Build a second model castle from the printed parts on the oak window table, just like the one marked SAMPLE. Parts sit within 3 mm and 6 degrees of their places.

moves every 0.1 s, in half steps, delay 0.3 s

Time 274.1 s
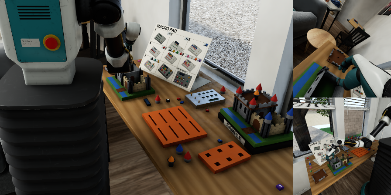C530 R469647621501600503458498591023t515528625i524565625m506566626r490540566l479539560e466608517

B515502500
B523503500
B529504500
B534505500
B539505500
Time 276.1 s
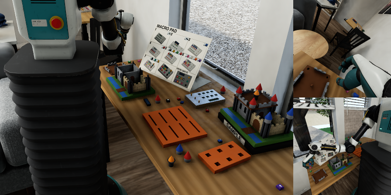C530 R459647671501600503458498591023t515528625i524565625m506566626r490540566l478539560e455609568

hold
hold
hold
hold
hold
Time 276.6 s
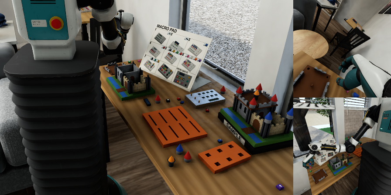C530 R459647672501600503458498591023t515528625i524565625m506566626r490540566l478539560e455608568

R485516484500496500500t500494499i499507500m500507499
R471534471498492501500t500482499i499519500m500519499
R458552458496486501500t500473500i500527500m500524500
R454556456496484501500m500520500
R460550461496486501500
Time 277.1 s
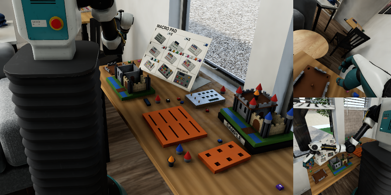C530 R458647671501600503458498591025t515527624i524567625m506567626r490540566l478539560e455609567

R469538470497490502500
R482520483
R492508491500498500500
hold
hold
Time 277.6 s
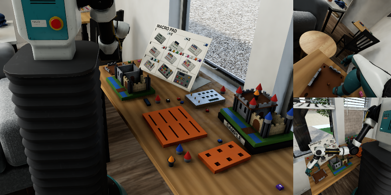C530 R449659662500600500448500586079t515500624i524594625m506593625r490540566l479539560e451613561

hold
R494518499
R492534503
R494544502499498498500
R494544499
R495538496
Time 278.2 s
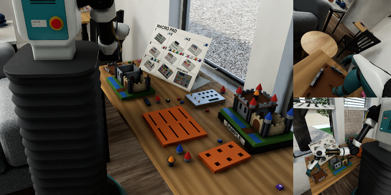C530 R449661661500600500448500585079t515499624i524594625m506593625r490540566l479539560e451613561

R495530496
R495524496
R494520494
hold
hold
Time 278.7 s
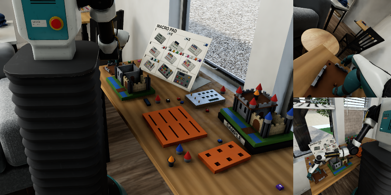C530 R449672662500600499447501585079t515499624i524594625m506593625r490540566l479539560e450612562

R497500495
hold
hold
Rt500501500
hold
R497502495
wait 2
R497500495t500506500i500494500m500495500
hold
Ri500494500m500495500
Rt500505500i500494500m500495500
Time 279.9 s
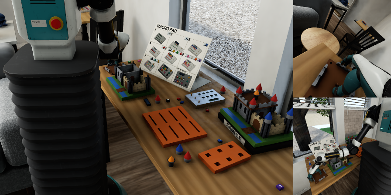C530 R448674662500600499447501585079t515500624i524594625m506593625r490540566l479539560e450612563

Rt500506500i500494500m500495500
Ri500499500m500495500
Rt500503500i499499500m500499500
Rt500508500i499496500m500498499r500500499l500500499
Rt500513500i499493500m500495499r500500497l501500497
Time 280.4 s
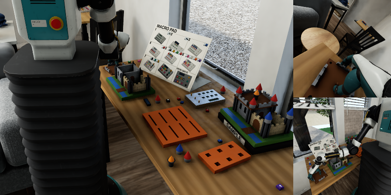C530 R449674662500600499447501585065t515505624i524586625m506586625r490540566l479539560e450612563

Rt501515500i500493500m500494499
R497490495t501515500i500492500m500493500r500500497l501501497
R497468495r500500497
R496444498l500500498
R496432498i499492500m500493499r500500497l500500498
R496430498
R496430498r500501497l500501498
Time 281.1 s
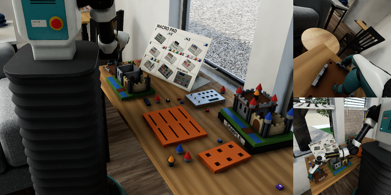C530 R449672662500600499447501585063t515507624i524585625m506585625r490540562l479540556e451613562

R496430498
R495430496
R502434484500500500500r499501498l500501498
R510436467500502500500
R522452443500504500500
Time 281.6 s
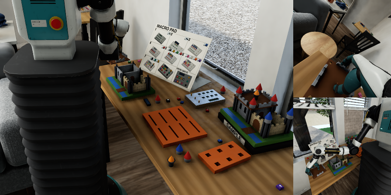C530 R449654662500600500447500585063t515507624i524585625m506585625r490541558l479541553e451613562

R533472419500506500500r500502499
R539492405497506499500
R541498402497506499500
R541502402500506500500
R541502402500506500500
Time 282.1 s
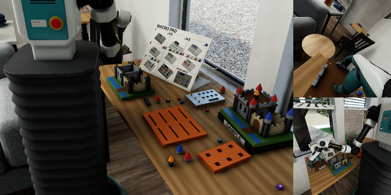C530 R454640652500600501450499587063t515507624i524585625m506585625r490542556l478542551e456616554

R537504404498506501500
R537506407497506499500
R527516425
R513530454
R500532478500500500500
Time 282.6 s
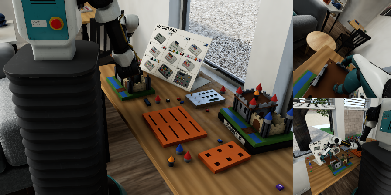C530 R466640627500600501456499590063t515507624i524585625m506585625r490543556l478542551e477620530

hold
R492508498
hold
hold
hold
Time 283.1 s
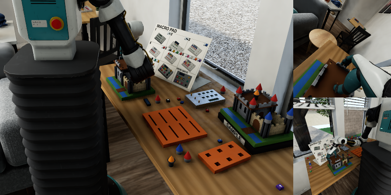C530 R471644616500600500458500591063t515507624i524585625m506585625r490543556l478542551e488616516

R490506499499498498500
R489510502496498498500
R491512501
R493512500
R493514497
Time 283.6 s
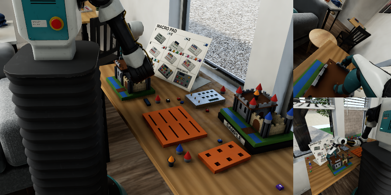C530 R471645616500600500458500591063t515507624i524585625m506585625r490543556l478542551e488616516

R493514497
R493512497
R492512498
R492512498
R492512498
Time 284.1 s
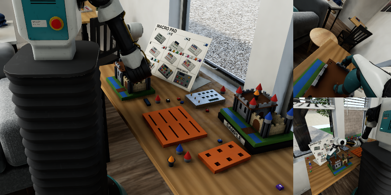C530 R471648617500600499458501591063t515507624i524585625m506585625r490543556l478542551e485617517

R493512497
R494514499
R494514499
R492512498
hold
